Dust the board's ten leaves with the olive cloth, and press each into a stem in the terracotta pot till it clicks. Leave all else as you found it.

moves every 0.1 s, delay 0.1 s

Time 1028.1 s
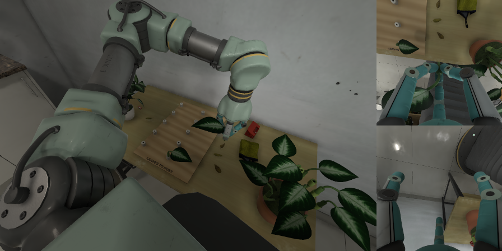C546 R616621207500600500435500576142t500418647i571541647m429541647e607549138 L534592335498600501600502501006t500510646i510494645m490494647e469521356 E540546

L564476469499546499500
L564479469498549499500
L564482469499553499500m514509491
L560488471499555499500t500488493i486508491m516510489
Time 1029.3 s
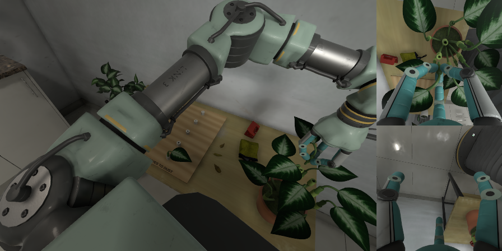C546 R615621207500600500435500576142t500418647i571541647m429541647e607549138 L582592312500600500513500401006t500511646i510495646m490494647e515521334 E540546

L499505500t500490495
hold
hold
L498499500
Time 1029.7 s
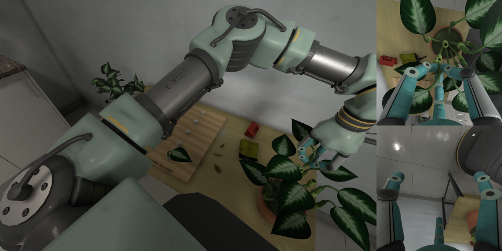C546 R615621207500600500435500576142t500418647i571541647m429541647e607549138 L583595312500600500513500401007t500511647i510495646m490494647e516523334 E540546

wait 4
L497499500
hold
hold
hold
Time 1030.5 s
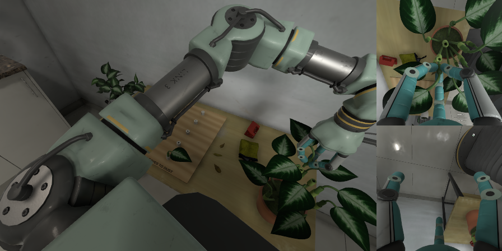C546 R615621207500600500435500576142t500418647i571541647m429541647e607549138 L582595312500600500513500401007t500511647i510495646m490494647e516523334 E540546

L499503499499501501500
L499507499498502502500i488506492
L499510499
L498509500
L498508500
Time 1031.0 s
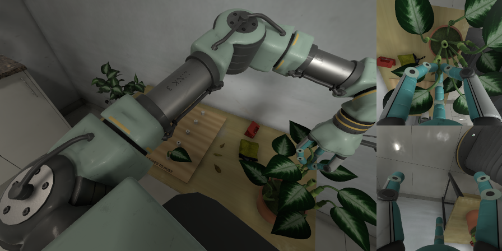C546 R615621207500600500435500576142t500418647i571541647m429541647e607549138 L582598312498600498511498401007t500511647i510494646m490494647e517525334 E540546

L498507500
L498504500
hold
hold
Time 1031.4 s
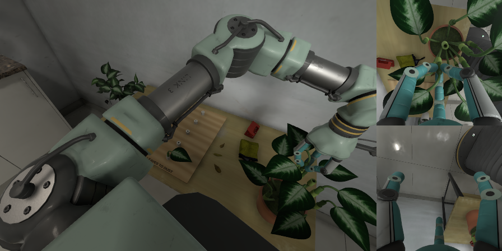C546 R615621207500600500435500576142t500418647i571541647m429541647e607549138 L582600312498600498511498401007t500511647i510494645m490494647e517527334 E540546

hold
L499503500
L499507500
L498509500
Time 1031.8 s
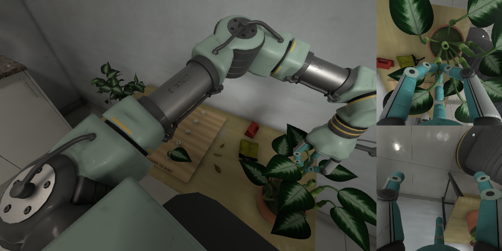C546 R615621207500600500435500576142t500418647i571541647m429541647e607549138 L582601312498600498511498401007t500511647i510494645m490494647e517527334 E540546

L498508500
L498508500
L498510500t499488494i486507493m516511490
L498510500t499487493i484508491m517512488
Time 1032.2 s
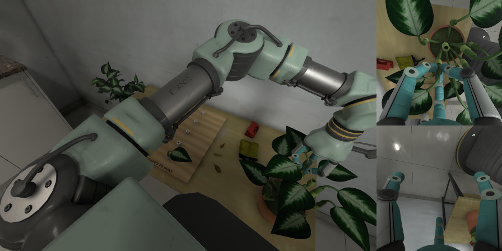C546 R615621207500600500435500576142t500418647i571541647m429541647e607549138 L583603312498600498511498401007t500511646i511494645m490494647e518529335 E540546

Lt499486492i483509490m519512487
Li483510489m519511487
Lt500486492
hold
L498507500
L498502500
L498496500
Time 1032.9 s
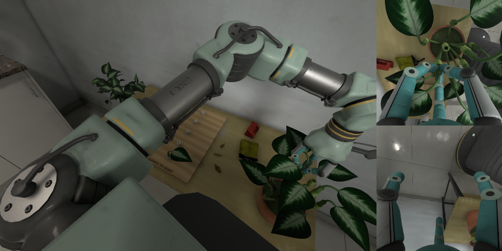C546 R616621207500600500435500576142t500418647i571541647m429541647e608549139 L583604312499600498511498401006t500510646i510495645m490494646e518529335 E540546

L498496500
hold
Lt500490495i488506494m514508492
hold
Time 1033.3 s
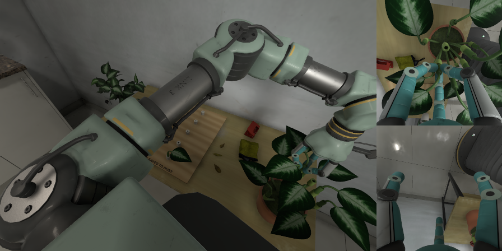C546 R615621207500600500435500576142t500418647i571541647m429541647e607549138 L582603312498600498511498401006t500511646i511495645m490494646e518528334 E540546

L498497500t500488494i486507492m516509491
Lt500486493i483509490m517511489
Lt500485492i482510488m519512487
Lt500489494i486508492m515509491
L498499500t500496498i495502498m505503497
L498500500t500501500i501499500m500499500
L497501499t500502500i502499500m498499500
L497501498t500503500i503498500m498498500
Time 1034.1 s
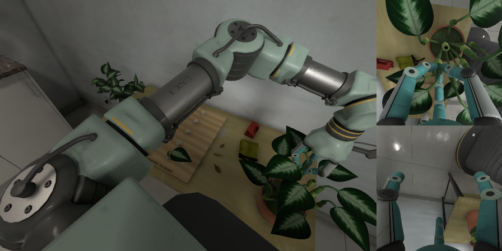C546 R615621207500600500435500576142t500418647i571541647m429541647e607549138 L582603312498600498511498401010t500512647i512494646m489493647e518528335 E540546

L496500498t500504500i503498500m497498500
L497499497t500510500i509494500m491495500
L497499498t500509500i510493500
Li507495500
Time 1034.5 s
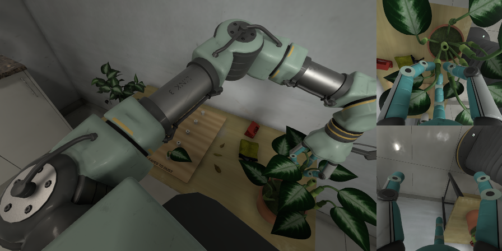C546 R615621207500600500435500576142t500418647i571541647m429541647e607549138 L582603311498600498511498401023t500520647i518490646m484490647e517528335 E540546

Li501499501
hold
hold
L498484500i499501500
L498469500
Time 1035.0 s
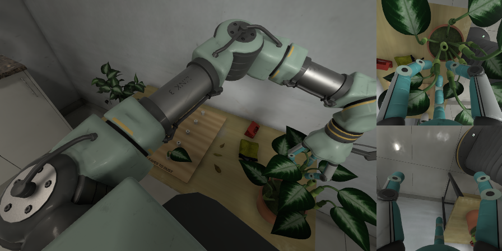C546 R615621207500600500435500576142t500418647i571541647m429541647e607549138 L582604311498600498511498401032t500524647i521487647m480488647e517529335 E540546

L498452500
L494446501500498500500
L480448507501486500500
L463456515501472501500i499500500
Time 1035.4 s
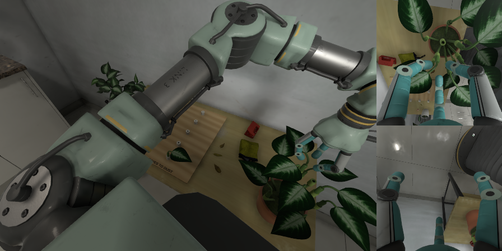C546 R615621207500600500435500576142t500418647i571541647m429541647e607549138 L581587312498600498513499401032t500524647i521488647m480488647e513516334 E540546

L446476523501463501500
L436495528501461501500
L432512530502464501500
L433520529502467501500m500501500
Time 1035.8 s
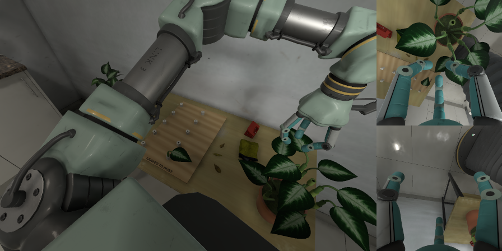C546 R615621207500600500435500576142t500418647i571541647m429541647e607549138 L562580320498600499554500416031t500524647i520488647m480488647e494512345 E540546

L435526527502470502500
L436529526501472501500
L437531527501473501500
L437533527501474501500
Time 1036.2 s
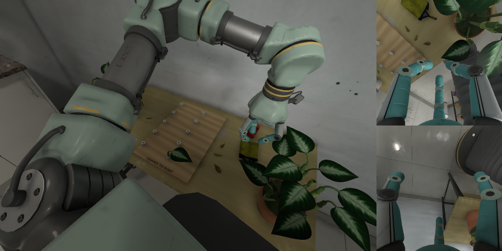C546 R615621207500600500435500576142t500418647i571541647m429541647e607549138 L538590330497600500582503442031t500524647i520488647m480489647e472518354 E540546

L438535527502475501500
L438537526502475501500t500499499i498501499m502501499
L440537525502475500500t500499500i499501500m501500500
L440538525501475500500
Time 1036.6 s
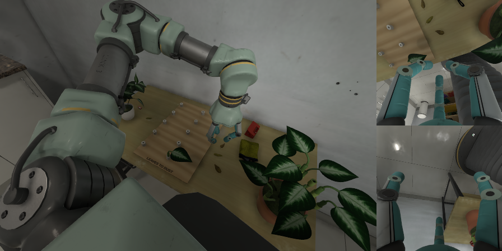C546 R616621207500600500435500576142t500418647i571541647m429541647e607549138 L519601339496600501595504468030t500523646i520488647m480489647e456525358 E540546

L441539525502475500500
L442541525502474501500i499501500m501500500
L443543524502472500500i500500499m501500500
L445544523502471500500i500500499m500501500
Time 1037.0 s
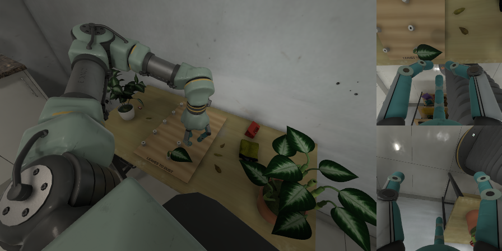C546 R616621207500600500435500576142t500418647i571541647m429541647e608549138 L498616348496600502600504500029t500523647i519489647m481489647e433537357 E540546

L449542521503470500500i501500500m499500500
L455539519503471500500
L465534515502476500500i500500501
L473529511502482500500
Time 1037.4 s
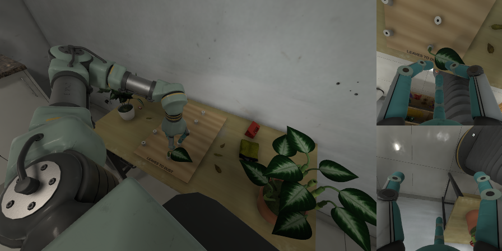C546 R616621207500600500435500576142t500418647i571541647m429541647e608549138 L479632356495600502593504536029t500523647i520489646m480489647e417547351 E540546

L483521507
L490514504501496500500m501500500
L496508502
L498505500
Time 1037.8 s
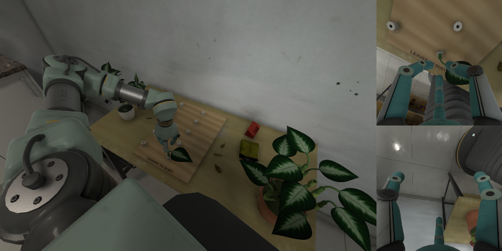C546 R616621207500600500435500576142t500418647i571541647m429541647e608549138 L471641359495600503586503551029t500523647i519489647m480489647e412551349 E540546

hold
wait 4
L500499499
hold
L500499499
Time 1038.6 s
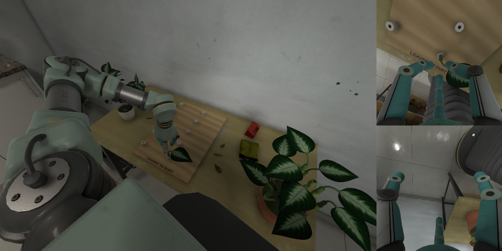C546 R616621207500600500435500576142t500418647i571541647m429541647e608549138 L471643359495600503586503551028t500523647i519489647m481489647e412551349 E540546

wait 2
L499511499
L499522499e512505506
L499530499e515509507
L499529500t500496500i496502500m504502500
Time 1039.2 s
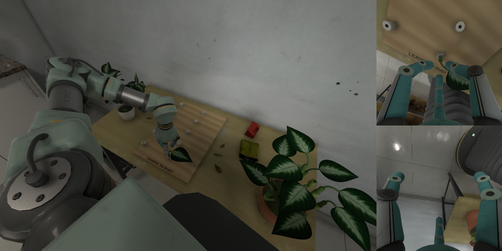C546 R616621207500600500435500576142t500418647i571541647m429541647e608549138 L471646359495600503586503551028t500523647i519489647m481489647e414553350 E540546

L499526499t500495500i495503500m504503500
L500521499t500495500i495503500m504503500
L501513499t500495500i495503500m505503500
Lt500495500i495503500m505503500
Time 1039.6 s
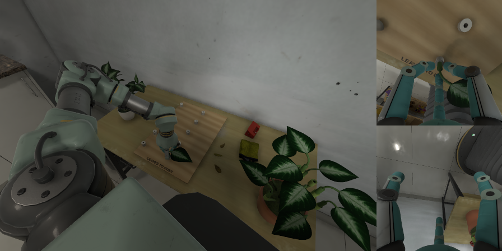C546 R616621207500600500435500576142t500418647i571541647m429541647e608549138 L471657359494600503586503551019t500518647i515492647m485492647e418557352 E540546

Lt500495500i495503500m505503500
Lt500495500i494503499m505503500
Lt500495500i499501499m505503500
Lt500497498i493504496m505503497
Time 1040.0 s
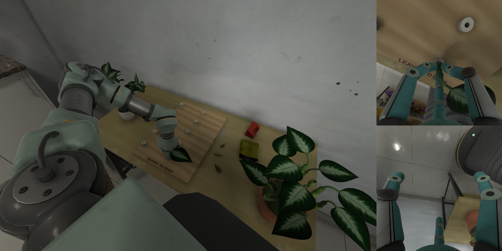C546 R616621207500600500435500576142t500418647i571541647m429541647e608549138 L472658359495600503586503551010t500513647i511493648m489494647e419557352 E540546

Lt500491495i486508492m512507492
Lt500490494i483510490m514508490
Li485509491
Lm513506492
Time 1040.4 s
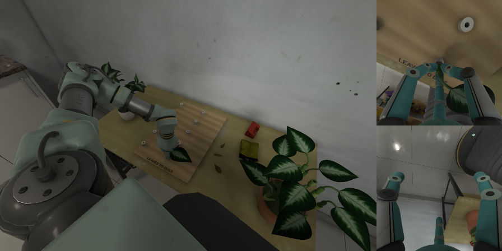C546 R616621207500600500435500576142t500418647i571541647m429541647e608549138 L472658359495600503586503551007t500512646i510494647m491495646e419557352 E540546

hold
L499497499
L500488499
L501478500
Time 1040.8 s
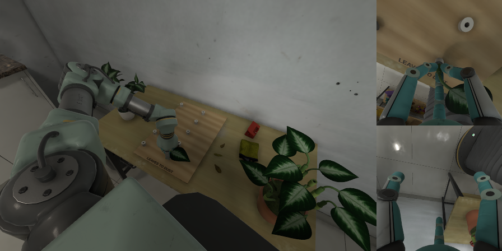C546 R616621207500600500435500576142t500418647i571541647m429541647e608549138 L472658359495600503586503551007t500512646i510494647m491495646e418557352 E540546

L508470503
L516466506500498500500
L531459505500493499500
L543453501500488499500
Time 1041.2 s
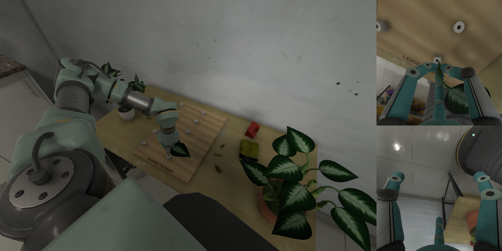C546 R616621207500600500435500576142t500418647i571541647m429541647e608549138 L476647361495600503585503552006t500511646i510495647m491495646e419552352 E540546

Re501501501 L552449495500486499500e537479515
L554449490500486499500e544476515
L554449485500487499500e545476512
Re502500502 L554450482500488499500
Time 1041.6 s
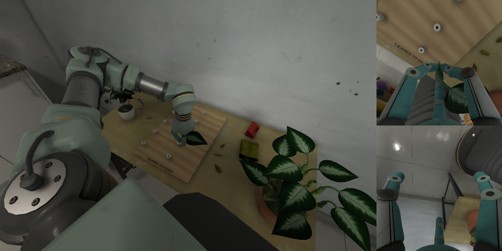C546 R616622207500600500435500576142t500418647i571541647m429541647e608550138 L492632360496600503576502564006t500511646i510495647m491495646e429547356 E540546

L553453479500489499500
L554450477500490499500
L554453475500490499500
L554455473500490499500
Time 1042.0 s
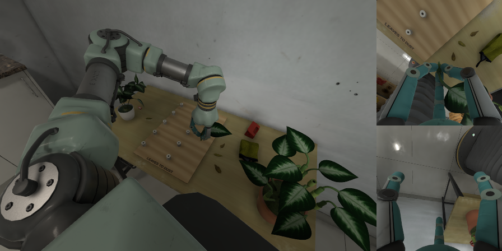C546 R616622207500600500435500576142t500418647i571541647m429541647e608550138 L514612352496600502565500576006t500511646i510495647m491495646e451536360 E540546

L554456472500490499500
L554457470500490499500
L554459469500490499500
L554460467500490499500
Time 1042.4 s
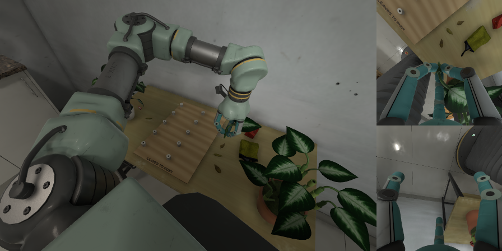C546 R616622207500600500435500576142t500418647i571541647m429541647e607549138 L534596341497600502555500584006t500511646i510495647m491495646e471527357 E540546

L554463466500490499500
L555465464500489498500
L556469462499489498500
L556473461500488498500
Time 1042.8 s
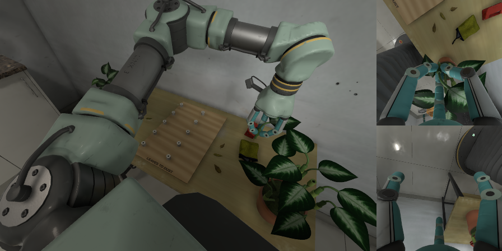C546 R615622207500600500435500576142t500418647i571541647m429541647e607549138 L552585331497600502545499589006t500511646i510495647m491495646e487522351 E540546

L555480460500487499500
L553488461500487499500
L548500464499487498500
L541511468499487498500
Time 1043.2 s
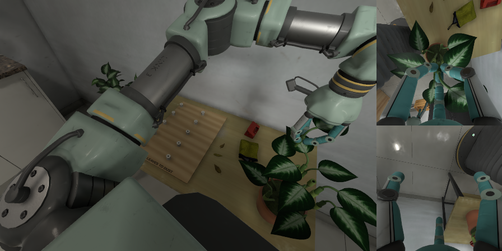C546 R615622207500600500435500576142t500418647i571541647m429541647e607549138 L576577315498600501528499596006t500511646i510495647m491495646e512518336 E540546

L532526474500489498500t500489494i484509491m514507492
L524536480500491499500t500490495i486507492m512506493
L515540487500495499500
L508537492
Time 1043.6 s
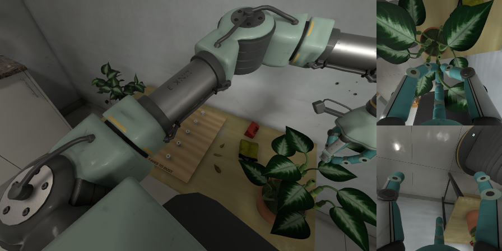C546 R615622207500600500435500576142t500418647i571541647m429541647e607550138 L587585306499600501516499599006t500511646i510495647m491495646e521524330 E540546

L503527497
L500518498
L499509500
L498505500
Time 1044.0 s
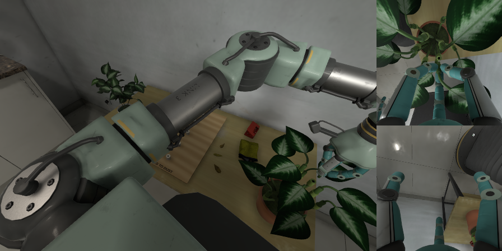C546 R615622207500600500435500576142t500418647i571541647m429541647e607549138 L590596304500600501514499599006t500511646i510494647m491495646e524532329 E540546

hold
hold
L499499500
hold
hold
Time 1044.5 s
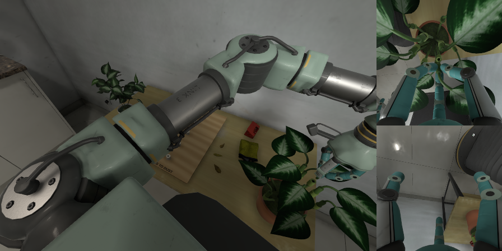C546 R615622207500600500435500576142t500418647i571541647m429541647e607550138 L590598304500600501514499599007t500511646i510494647m490495646e524533329 E540546

Li486509492
hold
L497498500
hold
hold
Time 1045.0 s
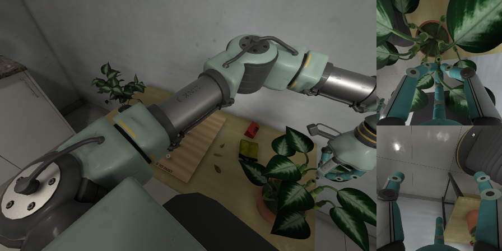C546 R615622207500600500435500576142t500418647i571541647m429541647e607550138 L590598304500600501514499599007t500511646i510494647m491495646e524533329 E540546

hold
L498503499500500502500
L499508499500501503500
L499511499500501503500
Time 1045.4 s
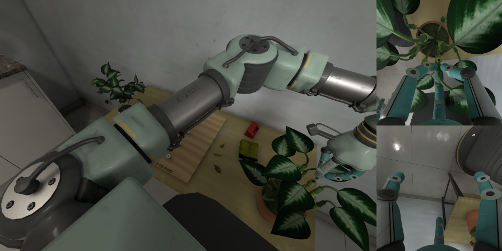C546 R615622207500600500435500576142t500418647i571541647m429541647e607550138 L590599304498600501514500599007t500511646i511494647m491495646e524533329 E540546

L499510500
L498508500
L498507500
L498505500
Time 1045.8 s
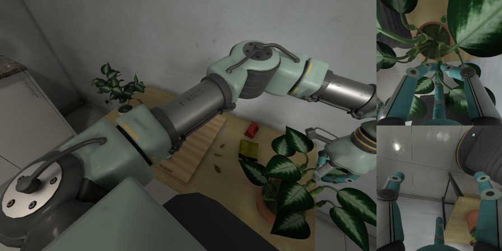C546 R615622207500600500435500576142t500418647i571541647m429541647e607550138 L590603304496600501515500599007t500511646i511494647m491495646e525535328 E540546

hold
hold
hold
L498502499i486509491m513505493
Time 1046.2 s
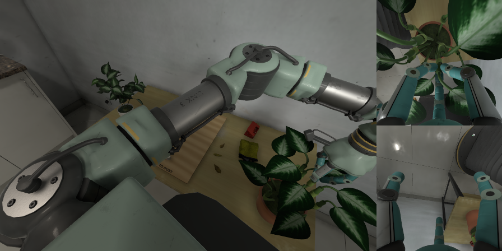C546 R615622207500600500435500576142t500418647i571541647m429541647e607550138 L590604304496600501515500599007t500511646i511494647m491495646e526536328 E540546

L498506500
L498509500
L498509500
L498508500
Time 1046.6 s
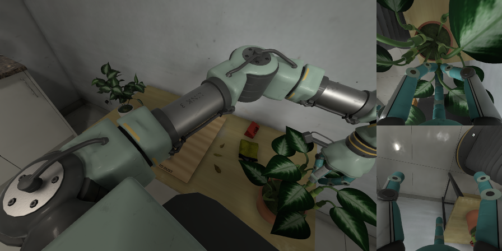C546 R615622207500600500435500576142t500418647i571541647m429541647e607550138 L590606304497600501515500599007t500511646i511494647m491494646e526538328 E540546

L498510500t501489494i484510490m514507492
L498510500t501487493i482511489m516508490
Lt501486492i480512487m517509489
Lt500487493i480511487m517510488
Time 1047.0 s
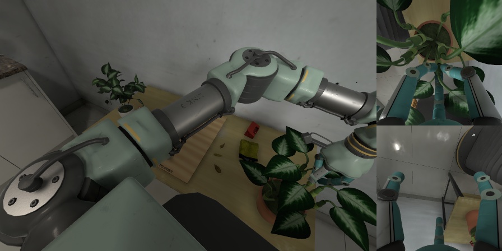C546 R615622207500600500435500576142t500418647i571541647m429541647e608550139 L591607305497600501515500599006t500511646i511494647m491495646e526539329 E540546

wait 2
L497502500
L497496500
L498496500
hold
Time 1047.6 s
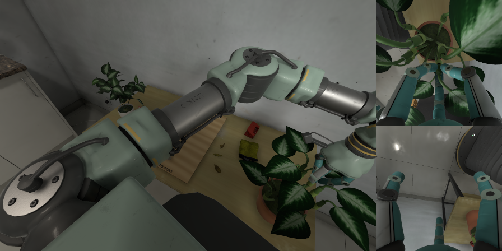C546 R615622207500600500435500576142t500418647i571541647m429541647e607550138 L590606304496600501515500599006t500511646i510494646m491495645e526538328 E540546

Lt500491496i485509492m513507493
Lt500490494i484510490m514508491
Lt500488494i482511489m516510490
Lt500489494i484510490m515508491
Lt500488493i482510488m517509489
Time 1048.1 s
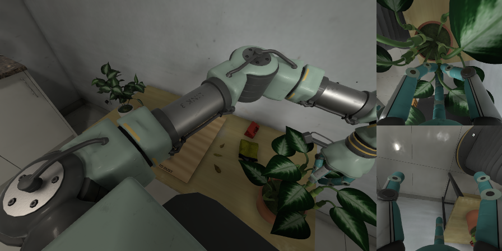C546 R615622207500600500435500576142t500418647i571541647m429541647e607550138 L590606304496600501515500599007t500512646i510494647m491495646e526538328 E540546

Lt500490495i485508491m513507492
L498499500t500497499i495503498m505503498
L497500499t500501500i501500500m499500500
Lt500502500i502499500m498499500
L495500499t500503500i503498500m497498500
L495500499t500504500i504498500m497498500
L494500498t500508500i507496500m493495500
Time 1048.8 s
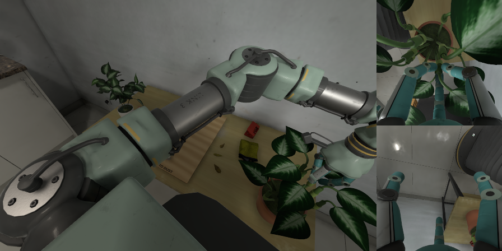C546 R615622207500600500435500576142t500418647i571541647m429541647e607550138 L589607304497600501515500599013t500515646i513493647m487493646e525538329 E540546

Lt500506500m493495500
Lm495497500
Lm498499500
hold
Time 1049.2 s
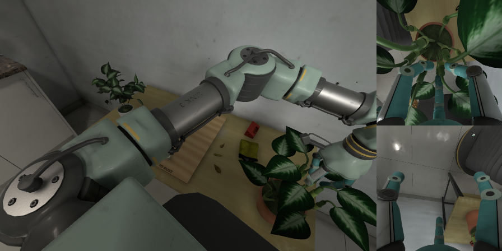C546 R615622207500600500435500576142t500418647i571541647m429541647e607550138 L588607304496600501515500599028t500521646i519489647m481489646e525538329 E540546

hold
L498485500
L498470500
L498456500
L497453499t500503500i502499499m498499500
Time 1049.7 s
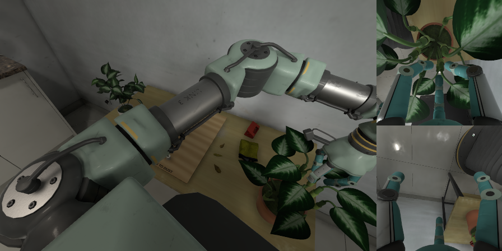C546 R615622207500600500435500576142t500418647i571541647m429541647e607550138 L588601304497600501515500599028t500521646i519489647m481489646e525535329 E540546

L491458498
L484467496t500504500i503498500m497498500
L475473494t500503500i503498500m497498500
L468475493t500504500i504497500m496498500
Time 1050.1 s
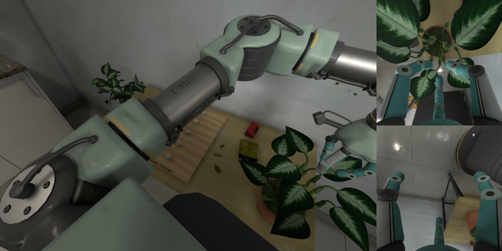C546 R615622207500600500435500576142t500418647i571541647m429541647e607550138 L585587303497600501515500599033t500525646i521488646m479488646e522525329 E540546

L462475492t500504500i504498500
L459476490t500504500i504498500m496498500
L457477489t500504500i504498500m496498500
L457479489t500504500i504498500m496498500
